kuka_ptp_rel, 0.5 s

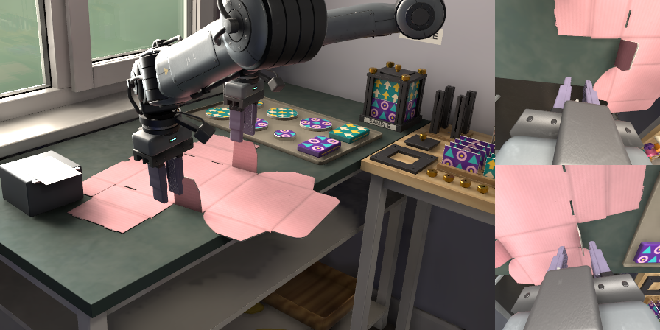R joints -25 17 -23 112 -29 -81 46, 218 -147 844, 0 0 -100, 18 -98 0, 44. L joints -50 12 -11 121 -12 -68 27, 114 178 848, 0 -10 -99, 0 -99 10, 26. Torso joints 682. Base. Camera -605 844 1330, 58 -71 -40, -76 -64 4

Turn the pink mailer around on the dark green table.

R: PTP_REL {A1 2.99, A2 2.93, A3 -4.34, A4 -5.79, A5 3.24, A6 5.11, A7 1.25}
